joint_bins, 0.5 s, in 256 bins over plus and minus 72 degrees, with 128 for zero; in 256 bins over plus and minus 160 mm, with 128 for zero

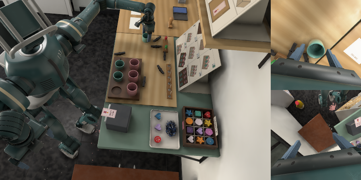R joints -8 131 34 99 -45 101 -151, 356 -322 317, 0 0 -100, 0 100 0, 110. L joints 81 99 -81 86 -89 90 -143, 308 626 46, 0 0 -100, -76 65 0, 73. Torso joints 370. Base. Camera 719 -362 1031, -23 49 -84, 88 48 4

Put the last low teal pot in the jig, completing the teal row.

128 128 128 128 128 128 128 255 127 128 127 128 128 126 128 113 128 128 128 128
